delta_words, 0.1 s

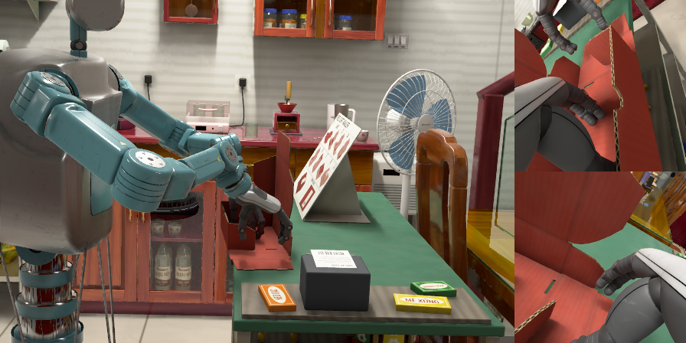R 28 454 1607, -1 96 27, 100 1 2, 72, tips 15 3 125, 21 90 125, 5 90 125. L -14 491 1785, 6 100 6, -57 -1 82, 65, tips 16 -7 125, 21 -86 125, 4 -88 126. Base. Camera 510, 1 19 98, 100 -4 0

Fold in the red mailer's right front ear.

R right 11 up 2 near 20 tipaway 2 cw 4 close 1t500500500i500500500m500500500 L right 1 up 12 away 1 tipaway 0 close 3t500500500i500504500m500500500 B500500500
